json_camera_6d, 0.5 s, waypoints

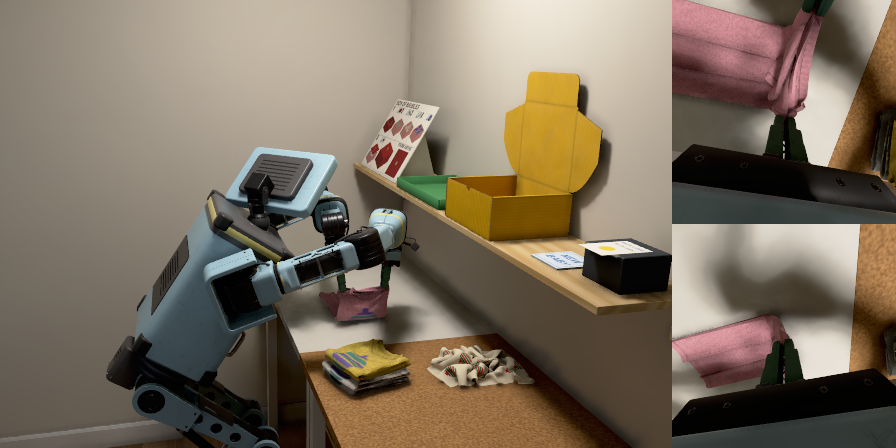R 155 193 2063, -9 98 19, 25 21 -95, 4. L 20 199 2032, 14 95 26, 24 23 -94, 4. Base. Camera 1636, 1 -97 -25
{"right": {"position": [0.155, 0.193, 2.063], "rotation": [0.964, 0.039, 0.263, 0.250, 0.210, -0.945], "gripper": 0.004}, "left": {"position": [0.020, 0.199, 2.032], "rotation": [0.960, -0.196, 0.198, 0.241, 0.227, -0.944], "gripper": 0.004}, "base": [0.000, 0.000, 0.000]}

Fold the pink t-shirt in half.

{"right": {"position": [0.154, 0.192, 2.065], "rotation": [0.964, 0.039, 0.264, 0.250, 0.208, -0.946], "gripper": 0.006}, "left": {"position": [0.019, 0.198, 2.034], "rotation": [0.960, -0.196, 0.199, 0.241, 0.224, -0.944], "gripper": 0.006}, "base": [0.001, 0.060, 0.000]}
